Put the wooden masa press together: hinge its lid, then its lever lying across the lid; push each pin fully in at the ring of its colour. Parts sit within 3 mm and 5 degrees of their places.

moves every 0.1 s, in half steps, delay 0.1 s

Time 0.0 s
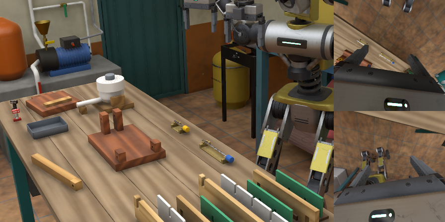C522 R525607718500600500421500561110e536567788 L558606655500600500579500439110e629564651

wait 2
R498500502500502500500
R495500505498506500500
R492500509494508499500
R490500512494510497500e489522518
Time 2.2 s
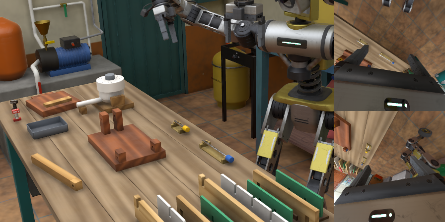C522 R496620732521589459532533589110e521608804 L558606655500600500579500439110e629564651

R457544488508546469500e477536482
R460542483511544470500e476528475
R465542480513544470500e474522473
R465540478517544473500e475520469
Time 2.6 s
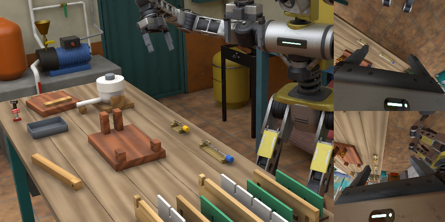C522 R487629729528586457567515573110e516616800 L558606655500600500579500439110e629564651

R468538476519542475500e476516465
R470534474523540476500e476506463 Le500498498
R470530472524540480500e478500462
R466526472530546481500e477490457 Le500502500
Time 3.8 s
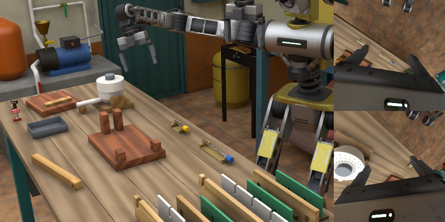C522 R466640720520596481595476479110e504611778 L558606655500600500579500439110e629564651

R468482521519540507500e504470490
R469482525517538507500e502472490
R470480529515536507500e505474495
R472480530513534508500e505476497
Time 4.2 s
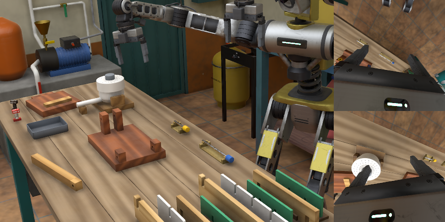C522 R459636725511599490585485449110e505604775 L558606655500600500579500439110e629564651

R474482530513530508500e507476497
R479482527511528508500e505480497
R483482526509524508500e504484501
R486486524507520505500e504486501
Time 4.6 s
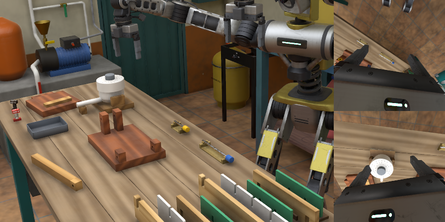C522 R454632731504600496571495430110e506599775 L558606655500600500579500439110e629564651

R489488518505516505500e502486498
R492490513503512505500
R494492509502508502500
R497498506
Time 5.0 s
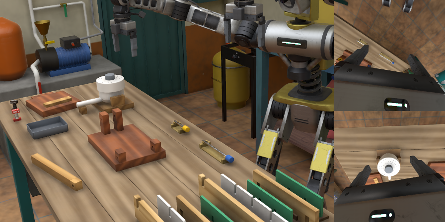C522 R451629735500600500563500422110e507596775 L558606655500600500579500439110e629564651

hold
hold
R500500500
B503500495
B509500484
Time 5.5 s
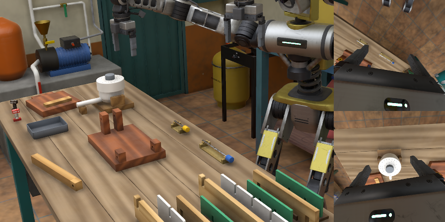C522 R451629735500600500563500422110e507596775 L558606655500600500579500439110e629564651

B516500470
R498502502500502500500 B522499457
L498500502 B528498447
R499500504 B533498438
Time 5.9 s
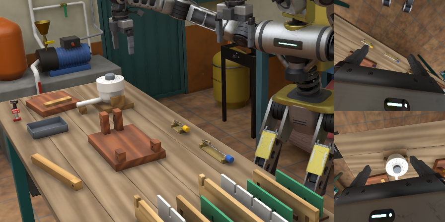C522 R448629745500600500555500417110e507596780 L548606656500600500574500433110e618564646

B537498431
B539498427
B539497426
B538497427
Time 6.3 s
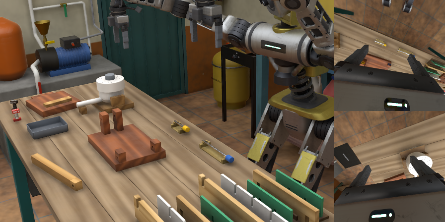C522 R444629770500600500537500407110e509596792 L524606662500600500559500419110e591564638

L500500502 B537497430
B534498436
B529499444
B524499454
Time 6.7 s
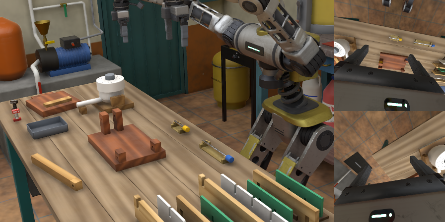C522 R446629796500600500517500401110e514596803 L500606674500600500540500409110e561564636

L502500498 B518499466
R500500498 L500500498 B511500480
R500500498
R501498496 L503498496 B503500508
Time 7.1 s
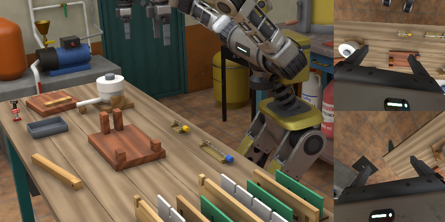C522 R448629809500600500506500400110e517596809 L489606681500600500530500405110e545564638

B508500522
R494502497 B514500535
B520501547
R498500498 L500500498 B524501557
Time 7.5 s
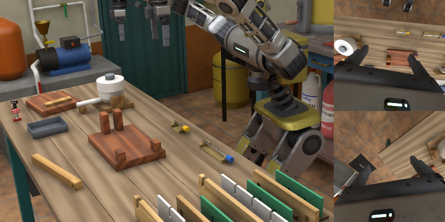C522 R439629799500600500511500401110e508596803 L488606674500600500536500407110e546564634

B527502565
R498500498500498500500 B529502571
L500500498 B530502573
B530502573
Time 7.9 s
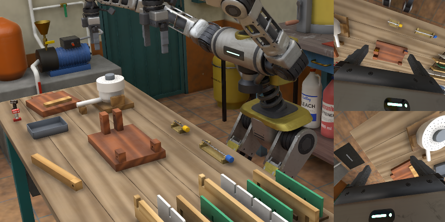C522 R413629764500600500531500405110e480596781 L485606651500600500553500415110e550564622

B528502570
B526502564
B523501556
B518501545
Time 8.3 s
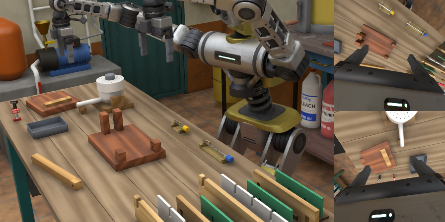C522 R393629720500600500551500414110e454596751 L487606625500600500570500428110e557564611

L500500502 B513500533
R501498504 B508500520
R501500504 L499500504
R501500504500502500500
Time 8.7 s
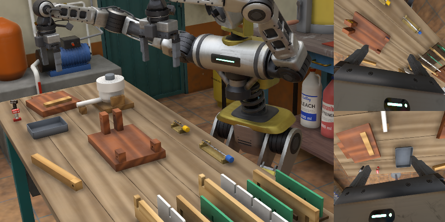C522 R386629697500600500560500420110e444596734 L490606612500600500577500436110e561564606

hold
hold
hold
R498508512500500500460 L509508495500494500460
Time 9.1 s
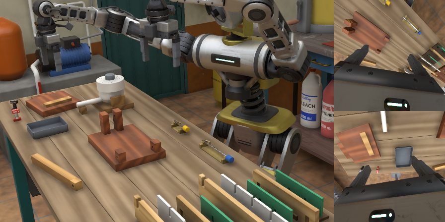C522 R386629697500600500559500419110e444596735 L490606613500600500577500436110e561564606

R493520527500500500460 L522518492500486500460
R488540547500500500466 L538532482500478500460
R485556562 L549544476500470500471
R483570572500498500500 L555552473500466500500
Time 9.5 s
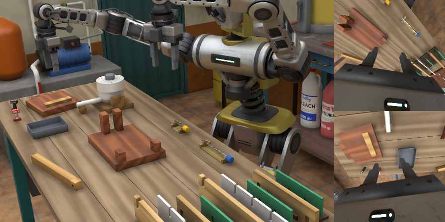C522 R385634703500600500559500419058e444600738 L495610611500600500583500444061e566563603

R483576574e505556540 L555554473500464500500e559492478
R482582570e506556534 L553556475500464500500e554494483
R485580562 L553558477500464500500e549498484
R488566543 L553560475500464500500e547506478
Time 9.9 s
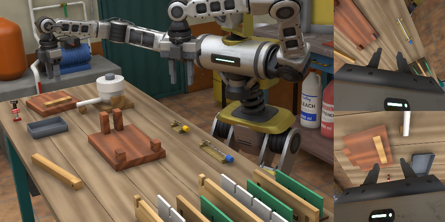C522 R381650718500600500560500420058e445611747 L507622605500600500595500468042e578562597

R494548525 L551560474500464498500e542516467
R498532512 L549562476502464498500e539522464
R499520504 L549562478500464500500e539528462
L549562478500464500500e539530464
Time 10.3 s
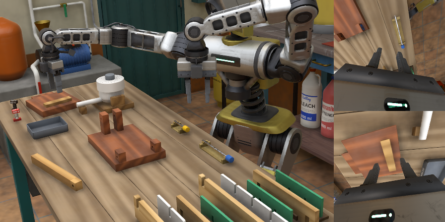C522 R379661725500600500560500420058e447615750 L518635600500600500600500495042e588565591

L547564478500464500500e537536462
L545564477500464500500e536544460
L545566477500464500500e536552458
L542566479500464498500e534556459
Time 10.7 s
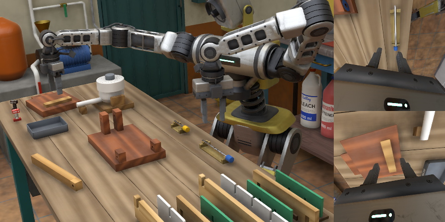C522 R379663725500600500560500420058e447616750 L528649595500600500598500522042e596573583

L540564483500466498500e531558465
L531556487500474500500e525552472
L520544491500484500500e516542478
L509528495e504526487
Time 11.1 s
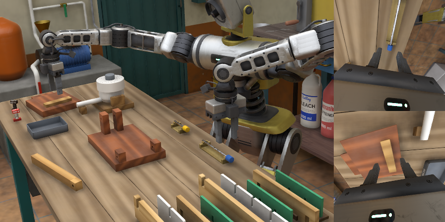C522 R379663725500600500560500420058e447616750 L537663591500600501589500545042e603585575

L502516498
L500506500
L500502500
hold
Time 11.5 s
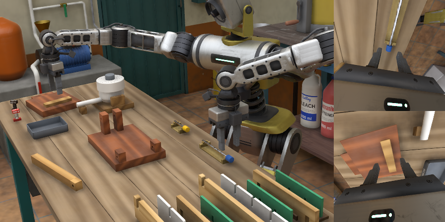C522 R379662725500600500560500420058e447616750 L538667591500600501588499548042e604589573

hold
R498514498 L500512498498500500500
R498528498500498500500 L501526496
R498538498 L501538496e496526487
R500542498 L500542498e497538483
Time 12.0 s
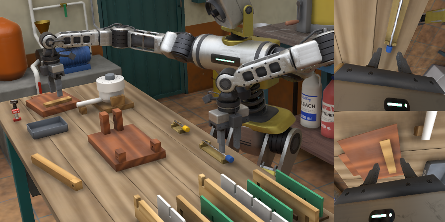C522 R379665725500600500560500420058e447616750 L538670590500600500588500548042e603590572

R500538500 L500538498500500502500
R500530502 L500530500
R500516500 L500516500
hold
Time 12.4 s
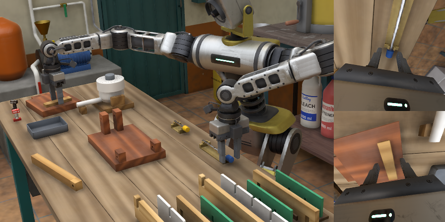C522 R379673725500600500560500420058e447617750 L538678590500600500588500547042e602596570

hold
R500498500500500500460 L500500500500500500460
R500500500500500500460 L500500500500500500460
R500500500500500500460 L500500500500500500467
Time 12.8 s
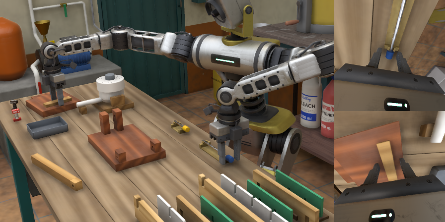C522 R379674725500600500560500420042e447618750 L538679590500600500588501547032e602596570

R500500500500500500490
R500500500500500500490
R500500500500500500490
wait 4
R500486500 L500486500
R498470500500498500500 L500472500500498500500
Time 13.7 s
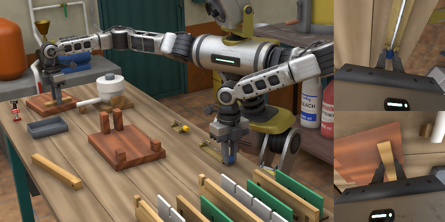C522 R379674725500600500560500420028e447618750 L538679590500600500588500547017e602596570

R496448501500488502500 L500462502500488500500
R495432503502476502500 L499462506500476500500
R495428505502466500500 L495468515500468500500
R495432505502464500500 L494478525500466500500
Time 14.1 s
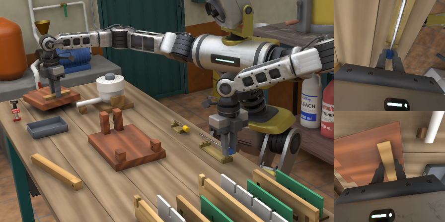C522 R379665725501600499567499426028e446616749 L538672590500600499583500555017e603593571

R495436505502464500500 L491486531500464500500
R500436502502464502500 L490494533502464500500e476478508
R508438489502462502500 L490498535502464500500
R518446479502462500500 L490498535500464500500
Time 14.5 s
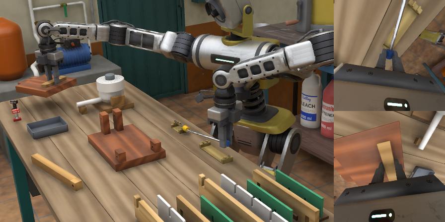C522 R378651726501600500585499448028e445612746 L536668597500600500566500576017e599589573

R526456466502464500500 L490498535500462500500
R532466459500464500500 L490498535502462502500
R534474455500464500500 L490500535502464502500
R537480454500464500500 L490500533500464500500
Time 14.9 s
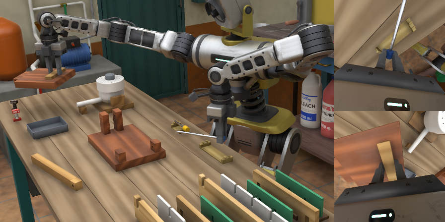C522 R383642720502600501597498474028e445610746 L533668604500600500542500591017e593585574

R537484452500462502500 L490500535500464500500
R539488452500462502500 L490500535500462500500
R539490452500464500500 L490500535500462500500e466478520
R537492452500464500500 L490502535500464500500e466476522
